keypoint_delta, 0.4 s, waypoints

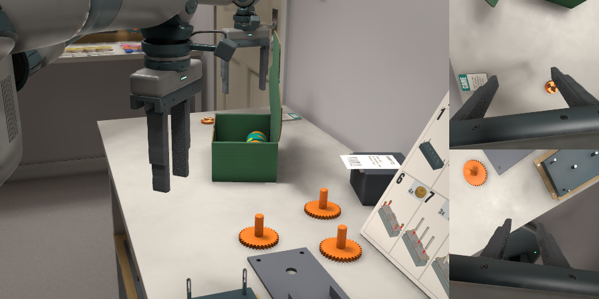R -78 323 729, 0 100 0, -39 0 -92, 50. L 58 378 1479, 0 100 -1, -92 -1 -39, 104. Base. Camera 501, 0 36 93, 100 -1 0

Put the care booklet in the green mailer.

R500500500500500501500500501 L512505609511501482489499523 B500500500
